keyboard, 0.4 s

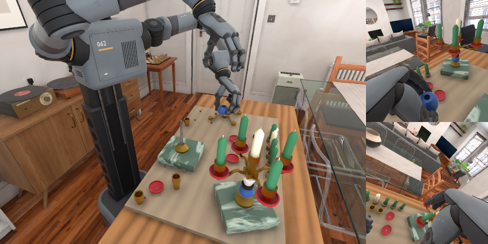R 116 162 603, 0 100 0, 75 0 -67, 96, tips 17 -13 122, 29 106 123, 6 107 125, -18 107 121. L 161 385 712, -30 88 -36, -75 2 66, 33, tips 17 -20 123, 26 -70 124, 6 -69 124, -14 -43 56. Base. Camera 567, -1 53 85, 100 1 0

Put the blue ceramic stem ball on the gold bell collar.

L> a81 r33 s44 e17 x15 thumb 0 2 1 index 0 -2 1
